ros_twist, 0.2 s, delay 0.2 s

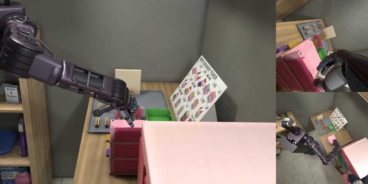R 330 -456 1007, 41 -15 -90, 43 90 4, 18, tips 13 24 104, 20 55 105, 5 55 106, -8 35 51, -18 33 47. Base. Camera -156 -1198 1525, 51 75 -42, 84 -55 5

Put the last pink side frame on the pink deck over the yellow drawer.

twist: {linear: {x: 0.000, y: -0.002, z: 0.008}, angular: {x: 0.00, y: 0.00, z: 0.00}}
gripper: {position: 0.019}
thumb: {thumb_x: 0.000, thumb_y: 0.000, thumb_z: 0.000}
index: {index_x: 0.000, index_y: 0.000, index_z: 0.000}
middle: {middle_x: 0.000, middle_y: 0.000, middle_z: 0.000}
ring: {ring_x: 0.000, ring_y: -0.003, ring_z: 0.006}
little: {little_x: 0.002, little_y: 0.000, little_z: 0.011}
cmd_vel: {linear: {x: 0.000, y: 0.000}, angular: {z: 0.00}}
